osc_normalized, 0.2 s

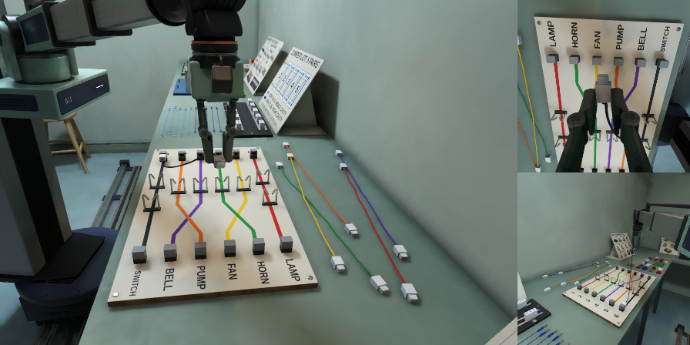R 686 -578 214, 2 -6 -100, -96 -27 0, 16. Camera 760 -1053 415, -2 90 -44, 100 4 4

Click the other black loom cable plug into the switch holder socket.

[-0.263, -0.129, -0.004, 0.002, 0.003, -0.059, 1.00]
